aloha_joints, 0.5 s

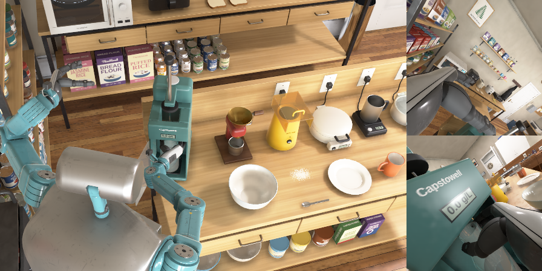R joints 60 -14 -98 49 -26 -62 -168, 602 151 230, 71 68 -17, 69 -72 0, 41, tips 14 20 124, 20 75 125, 4 76 125. L joints 56 62 12 144 55 -102 131, 379 336 663, 86 -50 -10, -50 -86 5, 96, tips 15 12 123, 21 -106 124, 4 -106 125. Torso joints 485. Camera -420 -507 1650, 59 29 -75, 49 -87 5
[0.973, 1.087, 0.207, 2.514, 0.953, -1.788, 2.279, 1.00, 0.015, 0.012, 0.123, 0.021, -0.106, 0.124, 0.004, -0.106, 0.125, 1.048, -0.244, -1.711, 0.848, -0.445, -1.076, -2.937, 0.43, 0.014, 0.020, 0.124, 0.020, 0.075, 0.125, 0.004, 0.076, 0.125, 0.485]

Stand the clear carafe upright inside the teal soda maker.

[0.972, 1.087, 0.210, 2.514, 0.955, -1.788, 2.278, 1.00, 0.015, 0.012, 0.123, 0.021, -0.106, 0.124, 0.004, -0.106, 0.125, 1.043, -0.319, -1.715, 0.679, -0.460, -0.991, -2.893, 0.27, 0.019, 0.050, 0.115, 0.020, 0.055, 0.120, 0.004, 0.067, 0.122, 0.485]
